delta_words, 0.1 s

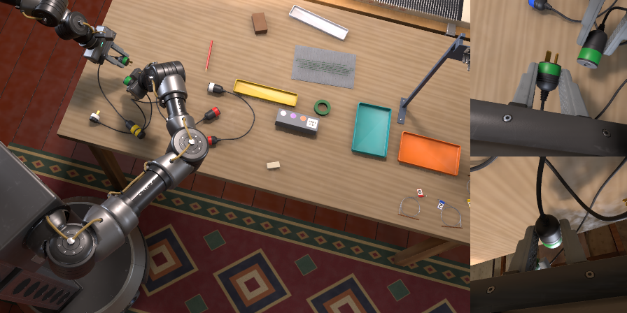R -254 1495 783, -46 82 33, -55 2 -83, 29. L -294 1468 857, 59 81 -5, -37 22 -90, 27. Base. Camera 1571, 5 94 34, 100 -5 0

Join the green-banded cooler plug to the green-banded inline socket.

R right 21 up 8 near 2 tipaway 9 cw 3 tipright 6 close 28 L left 8 down 11 near 20 tipaway 2 cw 12 tipright 1 close 27 B500500500
